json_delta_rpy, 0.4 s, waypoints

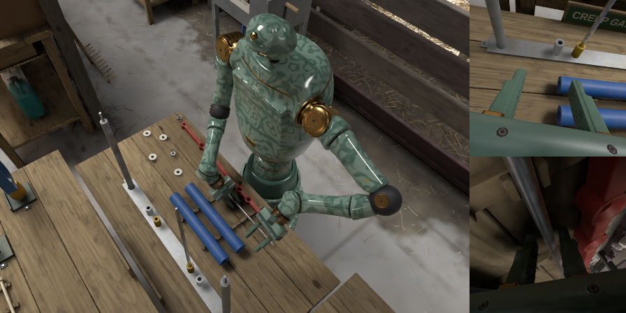R 292 80 22, -27 59 -76, -95 -2 32, 26. L 408 330 227, 78 -8 -62, -10 -100 0, 52. Base. Camera 779 697 1443, -36 -46 -81, -79 61 1

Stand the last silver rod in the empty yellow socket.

{"right": {"position": {"x": -0.1, "y": 0.2, "z": -0.4}, "rotation": {"roll": -0.3, "pitch": -0.2, "yaw": 0.0}, "grip": 0.00}, "left": {"position": {"x": 0.7, "y": 0.1, "z": -1.1}, "rotation": {"roll": -0.1, "pitch": -0.5, "yaw": -0.3}}, "base": {"forward": 0.2, "left": 0.0, "turn_left": 0.0}}
